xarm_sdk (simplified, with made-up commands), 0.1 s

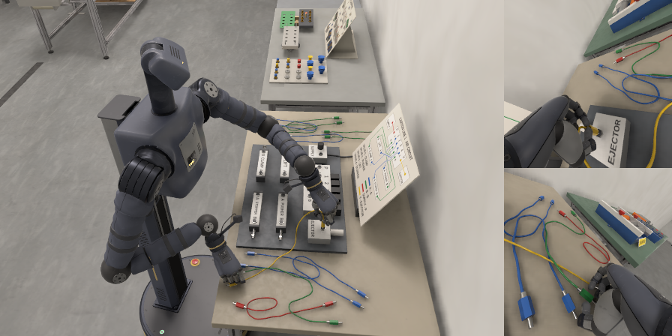R 304 -168 -2, 12 12 -99, 70 -71 0, 12, tips 17 28 107, 17 66 108, 6 43 74, -10 41 66, -21 39 59. L 553 78 80, 8 1 -100, -82 57 -6, 0, tips 18 -37 106, 19 -56 107, 6 -45 62, -10 -43 56, -22 -42 51. Base. Camera 649 -961 1250, -24 71 -66, 96 29 -4
right.set_servo_cartesian([304.1, -167.5, -1.7, 179.9, -9.8, 44.5])
right.set_gripper_position(108)
right.move_thumb(17.0, 27.6, 106.8)
right.move_index(17.4, 66.2, 107.9)
right.move_middle(6.4, 43.2, 74.3)
right.move_ring(-9.9, 40.7, 65.9)
right.move_little(-21.5, 39.1, 59.4)
left.set_servo_cartesian([553.4, 77.8, 80.4, -176.6, 2.7, -124.8])
left.set_gripper_position(0)
left.move_thumb(18.1, -37.1, 106.1)
left.move_index(18.7, -55.6, 107.5)
left.move_middle(6.3, -45.5, 62.4)
left.move_ring(-10.0, -43.2, 56.1)
left.move_little(-22.0, -41.6, 51.0)
base.move(0.0, 0.0, 0.0)

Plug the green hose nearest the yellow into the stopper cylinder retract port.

right.set_servo_cartesian([304.1, -167.6, -2.9, 179.9, -9.8, 44.5])
right.set_gripper_position(109)
right.move_thumb(16.9, 27.6, 106.8)
right.move_index(17.3, 65.8, 107.9)
right.move_middle(6.4, 43.4, 73.7)
right.move_ring(-9.9, 40.7, 66.1)
right.move_little(-21.0, 39.1, 59.1)
left.set_servo_cartesian([552.7, 78.6, 74.1, -177.0, 2.7, -124.8])
left.move_thumb(17.9, -43.7, 103.2)
left.move_index(19.8, -49.3, 104.4)
left.move_middle(6.3, -45.4, 62.5)
left.move_ring(-10.2, -43.5, 56.0)
left.move_little(-21.5, -41.7, 51.3)
